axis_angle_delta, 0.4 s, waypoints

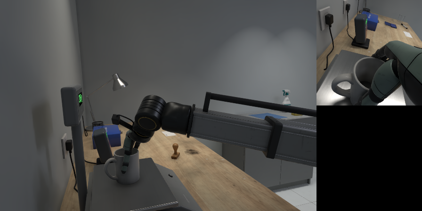R 516 674 173, 15 32 -94, 98 -16 10, 91, tips 15 -6 125, 21 101 125, 4 99 125, -13 99 122. Camera -137 729 449, 96 -25 -16, -26 -97 -3

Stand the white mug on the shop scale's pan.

position: -0.1 0.0 0.3; gripper: 9.5; thumb: 0.0 -0.4 -0.1; index: 0.0 0.1 0.0; middle: 0.0 0.4 0.0; ring: 0.0 0.5 0.0
